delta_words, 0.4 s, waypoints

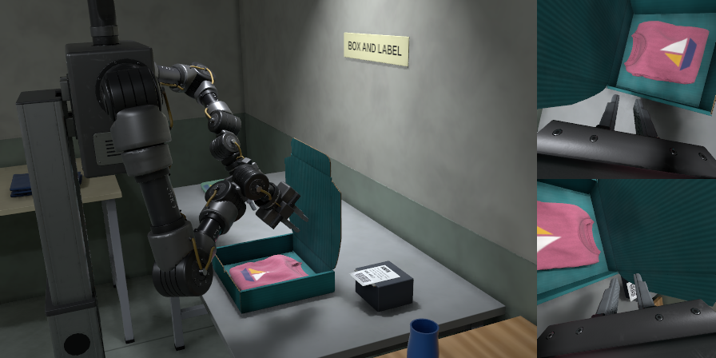R 58 560 1360, 57 71 41, 66 -70 27, 26. L -59 600 1626, 46 87 -18, -86 38 -35, 26. Base. Camera 781, -1 30 95, 100 4 0

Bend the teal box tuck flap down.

R right 7 up 34 away 2 tipaway 11 ccw 5 tipright 8 close 1 L up 19 away 21 tipnear 6 cw 1 tipleft 1 close 1 B500500500
